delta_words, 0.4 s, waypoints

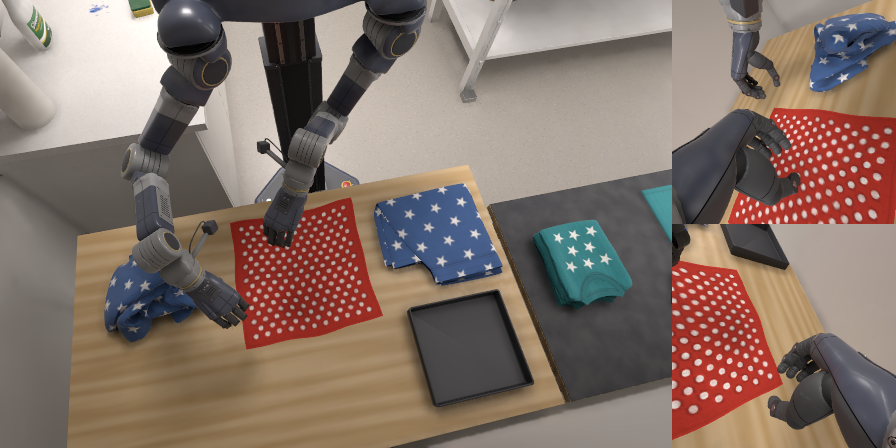R -231 924 202, 0 100 0, 81 0 -58, 32, tips 16 25 123, 21 72 125, 4 73 125, -12 75 122, -28 77 109. L -120 888 379, 0 100 0, 52 0 85, 33, tips 15 -24 124, 21 -72 125, 4 -74 125, -12 -75 122, -28 -77 109. Base. Camera 1852, 1 92 40, 100 -1 0

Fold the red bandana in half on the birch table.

R right 32 down 59 near 49 ccw 23 open 8t499494501i500503500m500501500r500500500l500500500 L left 90 down 81 away 46 cw 26 open 5t499505501i500497500m500500500r500500500l500500500 B500500500
